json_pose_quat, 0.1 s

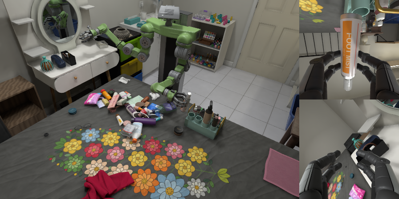R 477 -661 464, 97 -17 -17, -24 -65 -72, 40, tips 18 -28 147, 18 28 146, -18 28 147, -18 -28 147. L 442 459 254, -18 97 -17, -98 -17 7, 35, tips 19 26 146, 18 -25 146, -18 -26 146, -18 25 146. Base. Camera 1530 908 1163, -64 -46 -62, -61 80 3
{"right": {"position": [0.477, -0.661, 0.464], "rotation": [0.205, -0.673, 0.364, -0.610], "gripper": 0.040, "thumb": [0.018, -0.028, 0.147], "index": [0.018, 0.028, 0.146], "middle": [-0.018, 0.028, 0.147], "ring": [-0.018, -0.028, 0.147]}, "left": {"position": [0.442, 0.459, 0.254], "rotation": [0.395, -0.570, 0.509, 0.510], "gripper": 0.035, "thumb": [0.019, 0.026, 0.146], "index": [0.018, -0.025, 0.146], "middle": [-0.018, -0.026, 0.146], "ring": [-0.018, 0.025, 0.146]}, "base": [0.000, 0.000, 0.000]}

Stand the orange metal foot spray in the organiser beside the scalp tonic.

{"right": {"position": [0.476, -0.661, 0.464], "rotation": [0.205, -0.674, 0.364, -0.610], "gripper": 0.041, "thumb": [0.018, -0.029, 0.146]}, "left": {"position": [0.416, 0.509, 0.255], "rotation": [0.413, -0.567, 0.461, 0.544], "gripper": 0.020, "thumb": [0.019, 0.000, 0.135], "index": [0.018, 0.013, 0.128], "middle": [-0.018, 0.011, 0.129], "ring": [-0.018, -0.012, 0.128]}}
